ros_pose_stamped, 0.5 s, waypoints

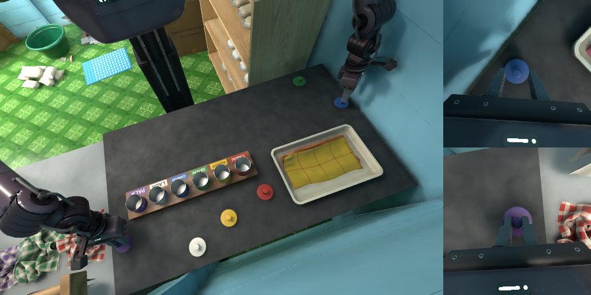R 518 -325 46, 30 -4 -95, -14 -99 0, 17. L 369 606 58, 21 13 -97, 52 -86 0, 39. Base. Camera 654 14 693, -41 10 -91, 40 91 -8
right_pose: {position: {x: 0.5181, y: -0.3249, z: 0.0455}, orientation: {x: 0.986, y: -0.071, z: 0.152, w: 0.011}}
right_gripper: {position: 0.0167}
left_pose: {position: {x: 0.3695, y: 0.6058, z: 0.0577}, orientation: {x: -0.956, y: -0.266, z: -0.121, w: 0.036}}
left_gripper: {position: 0.0394}
base: {forward: 0.0000, left: 0.0000, turn_left: 0.000}

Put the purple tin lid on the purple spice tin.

right_pose: {position: {x: 0.4886, y: -0.3070, z: 0.1160}, orientation: {x: 0.988, y: -0.046, z: 0.149, w: 0.008}}
right_gripper: {position: 0.0096}
left_pose: {position: {x: 0.3694, y: 0.6059, z: 0.0578}, orientation: {x: -0.956, y: -0.266, z: -0.121, w: 0.036}}
base: {forward: 0.0000, left: 0.0000, turn_left: -0.001}
